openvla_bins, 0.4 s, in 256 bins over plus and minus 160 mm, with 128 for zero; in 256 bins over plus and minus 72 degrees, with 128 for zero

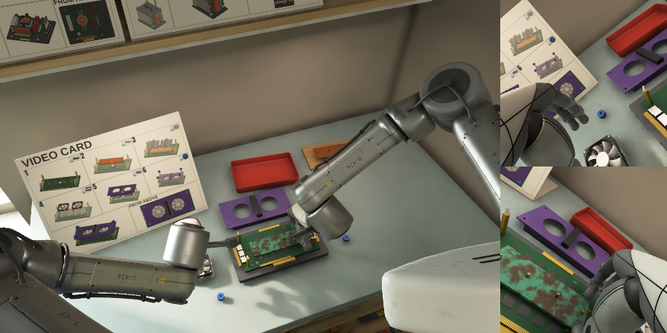R 129 185 1043, 3 70 71, -31 -67 67, 22, tips 15 24 122, 17 76 123, 6 47 76, -11 43 67. L -129 212 949, 3 70 72, 30 68 -67, 73, tips 11 -6 134, 26 -95 135, 6 -95 135, -11 -44 71. Base. Camera 1734, -3 -70 -72

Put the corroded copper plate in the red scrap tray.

128 123 122 128 128 128 17 129 131 128 129 125 128 128 128 125 128 129 126 154 120 132 129 165 168 139 129 122 128 128 134 128 128 134 128 128 128 128 128 128 128
